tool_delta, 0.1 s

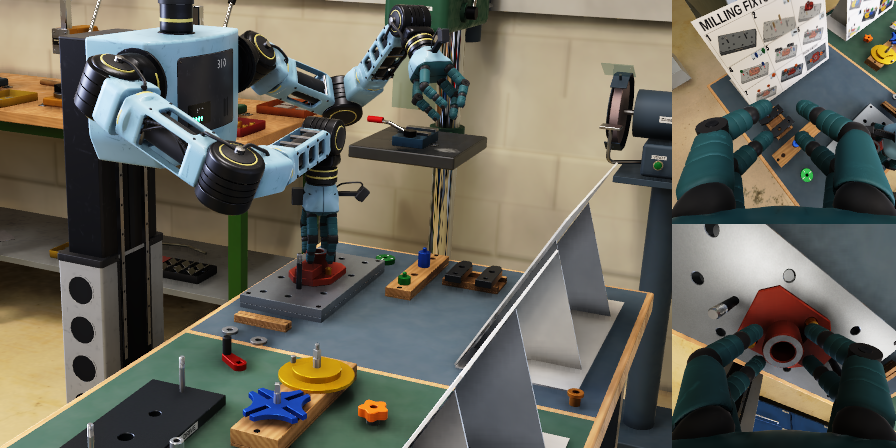R -17 582 1752, -2 100 -1, 17 0 -99, 39, tips 19 -28 131, 19 28 131, -19 28 131, -19 -28 131. L 223 323 1870, 31 67 -67, -91 0 -42, 22, tips 19 19 131, 19 -19 131, -19 -19 131, -19 20 132. Base. Camera 655, 1 29 96, 100 -3 0

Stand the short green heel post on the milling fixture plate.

R508502471508508493489t500506499i500490498m500492499r500508499 L500500500500500500501t500500500i500500500m500500500r500501500 B500500500
